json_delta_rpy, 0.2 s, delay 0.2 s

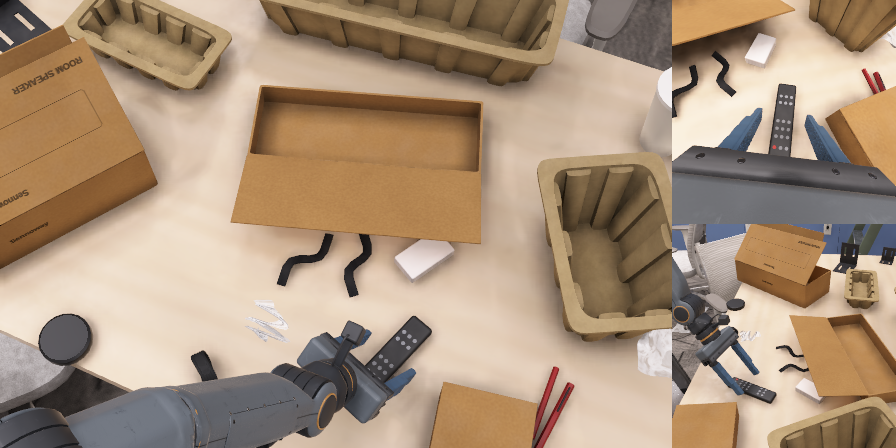R 622 -228 42, 59 -20 -78, -33 -94 0, 80. Camera 231 -352 1287, 41 20 -89, 41 -91 -2

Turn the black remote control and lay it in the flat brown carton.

{"arm": {"position": {"x": 3.1, "y": -1.8, "z": -6.6}, "rotation": {"roll": 0.1, "pitch": 0.1, "yaw": 0.5}, "grip": 0.31}}
